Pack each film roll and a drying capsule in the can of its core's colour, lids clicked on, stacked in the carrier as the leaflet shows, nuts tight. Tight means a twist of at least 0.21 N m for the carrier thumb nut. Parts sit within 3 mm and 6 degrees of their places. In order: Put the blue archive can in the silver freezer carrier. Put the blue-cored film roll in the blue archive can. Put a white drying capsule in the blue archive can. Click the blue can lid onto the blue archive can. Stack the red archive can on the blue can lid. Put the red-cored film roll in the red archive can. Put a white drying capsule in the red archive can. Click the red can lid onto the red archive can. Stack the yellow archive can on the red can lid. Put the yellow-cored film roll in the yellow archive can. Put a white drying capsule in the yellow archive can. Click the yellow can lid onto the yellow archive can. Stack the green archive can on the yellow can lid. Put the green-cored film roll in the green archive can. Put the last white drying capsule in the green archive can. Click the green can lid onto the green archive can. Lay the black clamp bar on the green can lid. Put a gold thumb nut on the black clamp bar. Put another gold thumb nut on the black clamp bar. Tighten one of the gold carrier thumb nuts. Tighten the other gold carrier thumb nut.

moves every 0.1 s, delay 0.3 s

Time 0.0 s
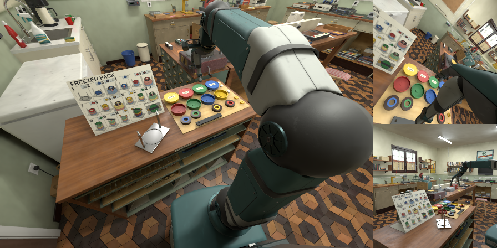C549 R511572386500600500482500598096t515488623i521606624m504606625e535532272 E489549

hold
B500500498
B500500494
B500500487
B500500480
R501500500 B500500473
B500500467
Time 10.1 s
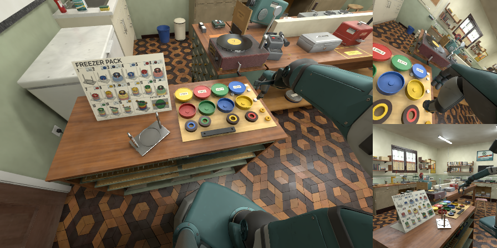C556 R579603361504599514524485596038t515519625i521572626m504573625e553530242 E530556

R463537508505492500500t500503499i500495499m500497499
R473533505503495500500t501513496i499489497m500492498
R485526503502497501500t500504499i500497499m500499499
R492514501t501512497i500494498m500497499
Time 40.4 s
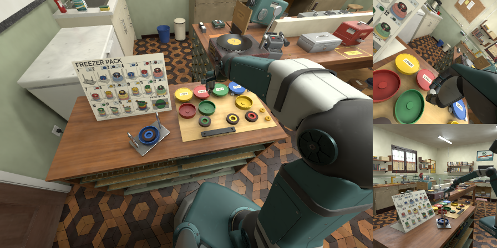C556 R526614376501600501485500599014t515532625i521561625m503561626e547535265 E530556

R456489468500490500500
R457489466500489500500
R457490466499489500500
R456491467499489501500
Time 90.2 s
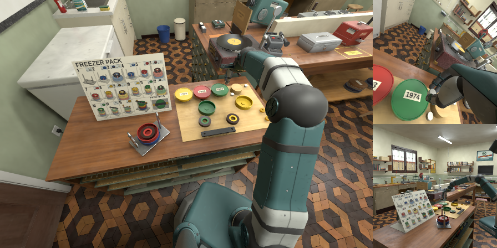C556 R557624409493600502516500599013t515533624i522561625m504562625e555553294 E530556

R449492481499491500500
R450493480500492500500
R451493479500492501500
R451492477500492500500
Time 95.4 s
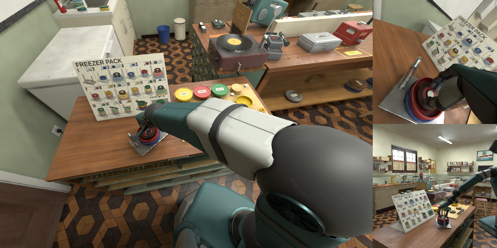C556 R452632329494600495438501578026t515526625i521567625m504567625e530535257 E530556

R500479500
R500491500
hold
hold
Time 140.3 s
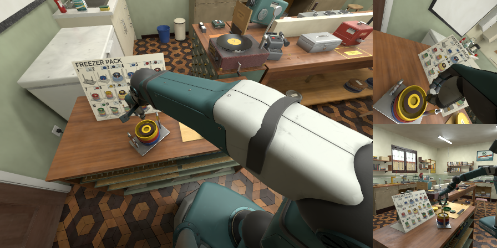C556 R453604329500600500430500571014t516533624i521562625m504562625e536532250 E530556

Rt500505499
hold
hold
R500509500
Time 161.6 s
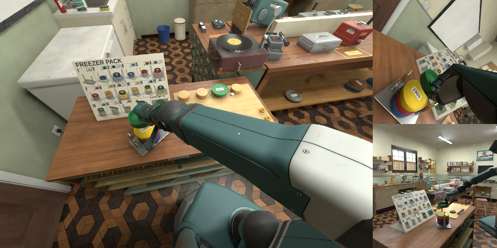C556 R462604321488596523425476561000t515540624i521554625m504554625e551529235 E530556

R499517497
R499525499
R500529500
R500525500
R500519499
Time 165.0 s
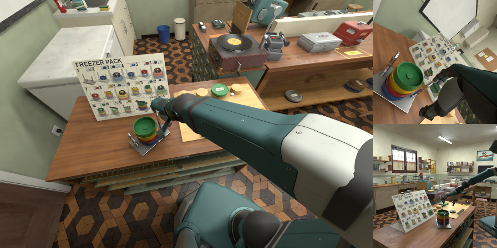C556 R476609332493598518437482575073t515503624i521591626m504590626e549529237 E530556

R550516524495515499500
R551516521495514499500
R552516519495514499500
R552518516495514499500
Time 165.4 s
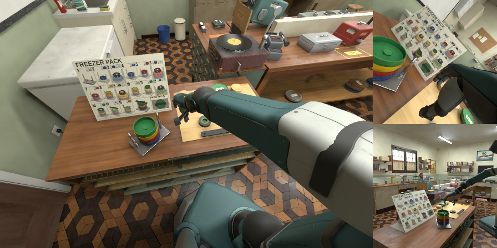C556 R496616343498599510454490588073t515503624i521591626m504590626e548530240 E530556

R548519513495513500500
R534521508497509500500
R520521504498505500500
R510513502
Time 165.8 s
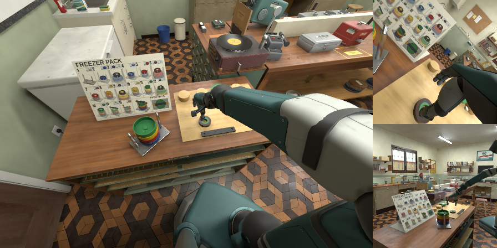C556 R516623350500600502474498597073t515503624i521591626m504590626e548530245 E530556

hold
hold
R502500500
hold
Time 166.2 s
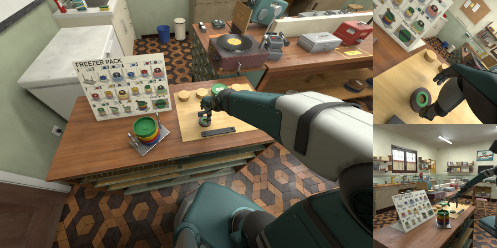C556 R523630351500600500481500598073t515503624i521591626m504590626e548531250 E530556

hold
R500500500
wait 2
R500509501
R500518501
R500523500500500500500
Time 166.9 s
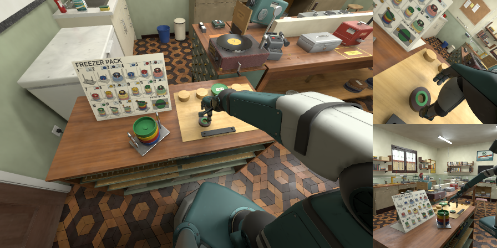C556 R524630351500600500481500598073t515503624i521591626m504590626e548531250 E530556

R500523500
R500521500
R500517500
R500510500
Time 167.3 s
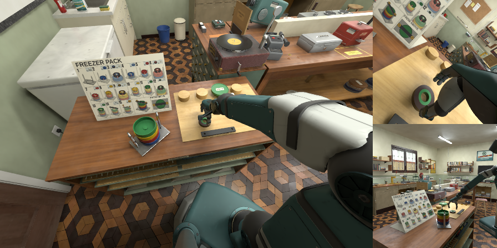C556 R524636351500600500481500598073t515503624i521591626m504590626e547532254 E530556

hold
hold
hold
Rt500507500i500496500m500495500
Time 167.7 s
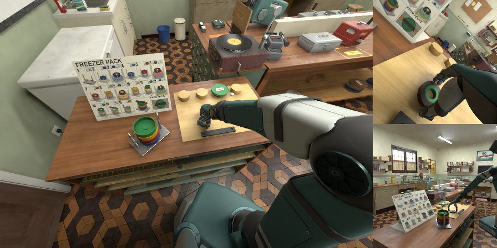C556 R524643351500600500481500598073t515503624i521591626m504590626e546533259 E530556

hold
Ri500496500m500495500
Rt501500500i500496500m500495500
Ri500496500m500499500
Rt500501501i500501500
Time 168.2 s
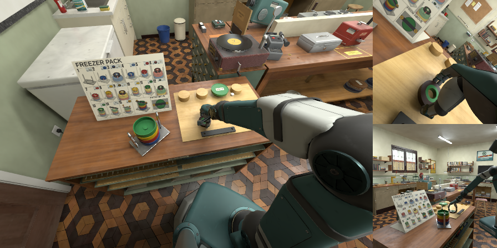C556 R524644351500600500481500598064t515508624i521587626m504586626e546533259 E530556

Rt500507500i500499500m500500499
Rt500512500i500497500m500497499
Rt500512499i500494500m500496499
hold
R500494500i500493500m500494500
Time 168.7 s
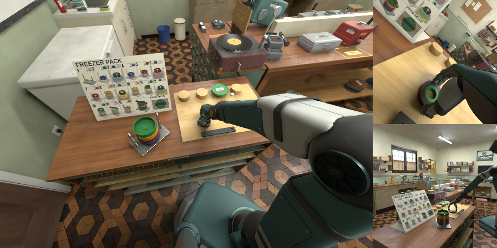C556 R524644351500600500481500598064t515507625i521586626m504585626e546533259 E530556

R500483500
R498472500500499500500
R495464499
R486462499500497500500
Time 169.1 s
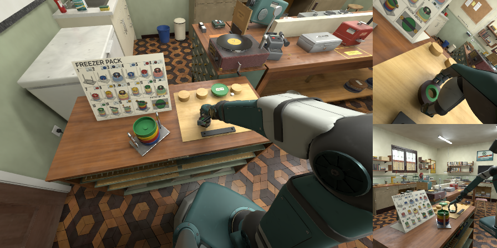C556 R524643351500600500481500598061t515510624i521586626m504585625e546533258 E530556

R473465499500493500500
R463469498500491500500
R459471496500491500500
R458472494500491500500
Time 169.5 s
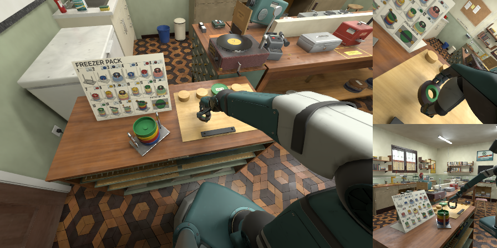C556 R521628351500600500478500598061t515509624i521585626m504585626e547531250 E530556

R457472492500491500500
R455474489500490500500
R454478487500490501500
R453484485500490501500
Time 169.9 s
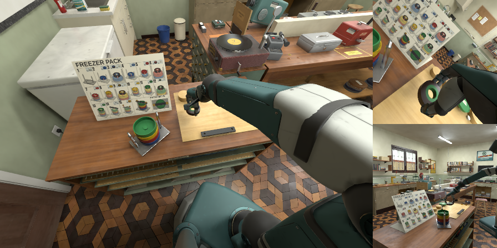C556 R504615350500600500465500594061t515509624i521585626m504585626e546530247 E530556

R452489483499489500500
R451494480500489500500
R451498478500490501500
R453499476500490501500
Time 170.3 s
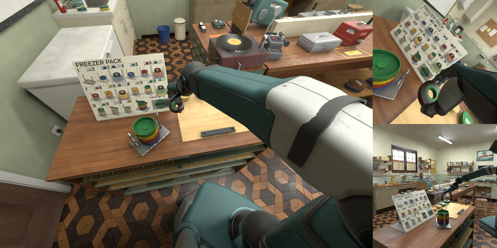C556 R485605345500600500451500587061t515509624i521585626m504585626e544531247 E530556

R456500475500490501500
R462500476500491501500
R471501480500493500500
R482501487500496500500
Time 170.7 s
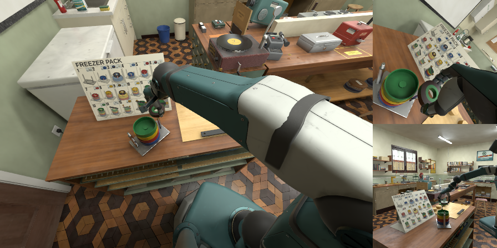C556 R465604337500600500437500578061t515509624i521585626m504585626e540531249 E530556

R492500494
hold
R499500499
R499500499500500500500
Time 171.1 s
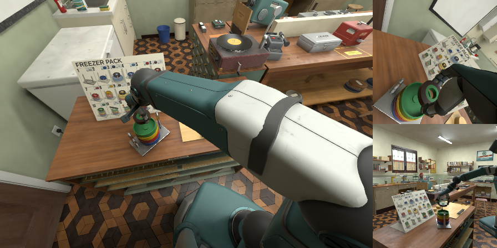C556 R453604329500600500429500571061t515509624i521585626m504585626e537532250 E530556

hold
hold
hold
R500511499
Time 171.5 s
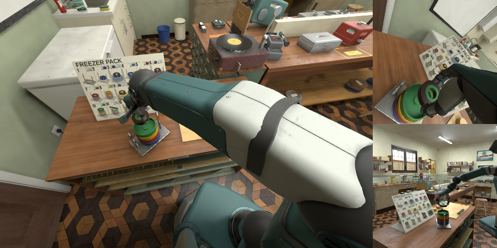C556 R452604329500600500429500571061t515509624i521585626m504585626e536532250 E530556

R500523499
R500527499t501511500m501496499
R500526499
R500521499
R500515500
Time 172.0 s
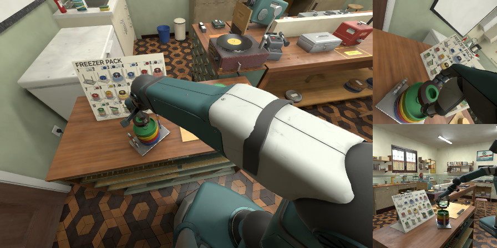C556 R452609328500600500429500571061t515509624i521585626m504585626e535532251 E530556

R500508500
hold
hold
hold
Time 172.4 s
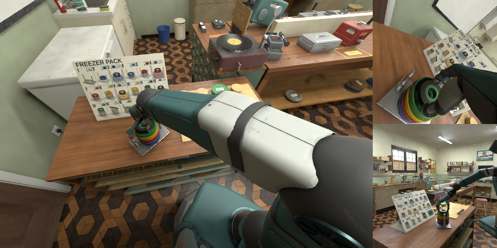C556 R452618328500600500429500571061t516509625i521585626m504585625e533533252 E530556

Rt500506500i499497500m500498500
Rt500500499i500499500m500499500
Rt500498500i500502500m500502500
R500500500t500497500i500503500m500504500
Ri500503500m500503500
hold
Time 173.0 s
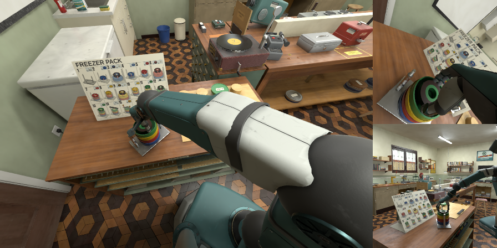C556 R452619328500600500429500571062t516508624i521585626m504585626e533533253 E530556

Ri500501500
Rt500497500
Rm500501500
hold
Rt500496500
R501494500t500511500i500490500m500488500
R501482499
R503472504i500490500m500488500
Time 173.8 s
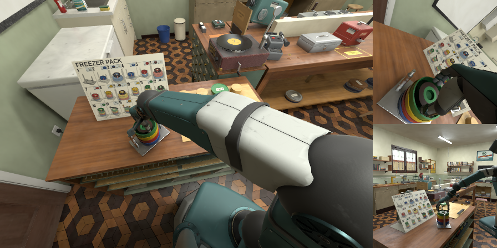C556 R452619328500600500429500571066t515507625i521587626m504588625e533533253 E530556

R506466512501502500500t500510500i500488500m500489500
R513474524501504499500t500509500i500494500m500495500
R523492535501505498500t500503500i500493500m500494500
R529505542502506498500t500503500
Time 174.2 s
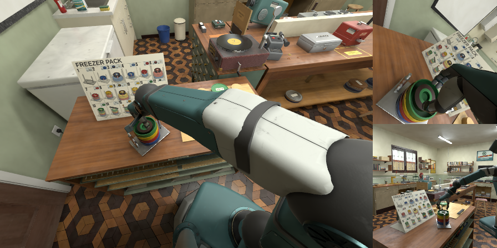C556 R453612329500600500429500571046t515517625i521578626m504577626e535533251 E530556

R531508544502507498500t500503499i500495499m500497499
R534508543502507498500t500502500i500499500m500499500
R537509542503506498500
R538509540503506498500i500501500
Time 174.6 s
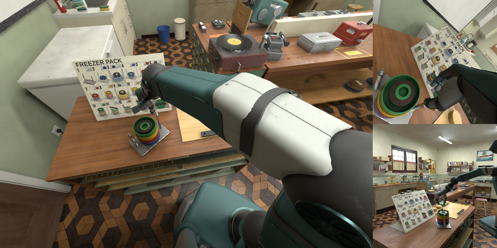C556 R461607342502600502435500576031t516523625i521569626m504569626e535533255 E530556

R540508538502507498500
R542508537502507498500
R543508535502506498500
R544508533502506497500
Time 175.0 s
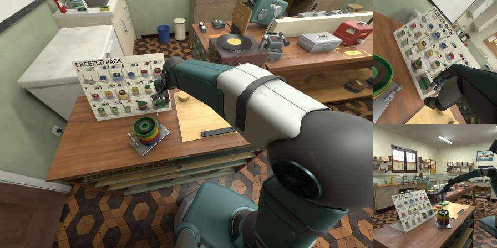C556 R476610360505600504443499582028t515525625i521568626m504568626e535535262 E530556

R545508531502506497500
R547508529502506498500
R548507528502506498500
R548507526501506497500
